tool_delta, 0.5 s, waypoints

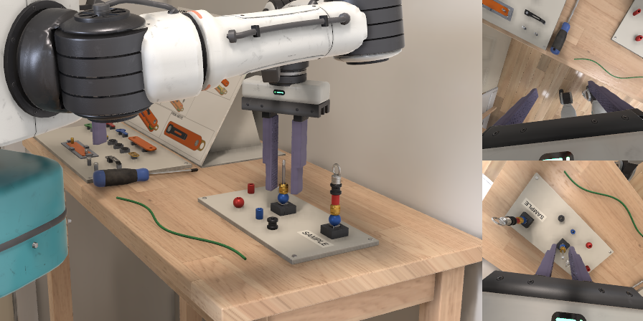R 68 393 1213, 0 100 0, -89 0 45, 32. L -287 321 1266, 0 100 0, 89 0 -45, 128. Base. Camera 448, 0 28 96, 100 0 0

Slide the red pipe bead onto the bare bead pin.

R498501445500500500496
